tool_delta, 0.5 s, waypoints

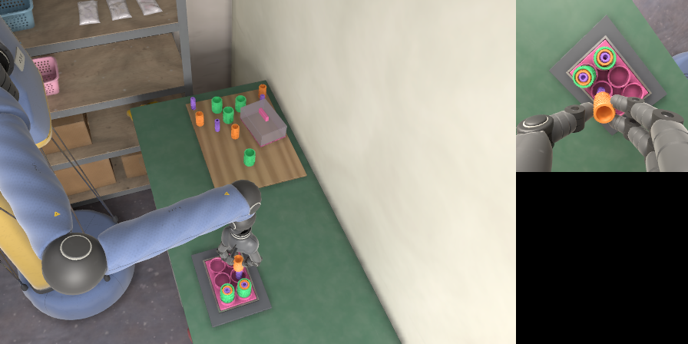R 14 1351 647, 0 100 0, -91 0 42, 20, tips 0 -21 176, 15 21 178, -15 21 177. Camera 2363, 4 81 59, 100 -5 0

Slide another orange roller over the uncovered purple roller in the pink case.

R499498521497501501485t500521491i500484494m500484494
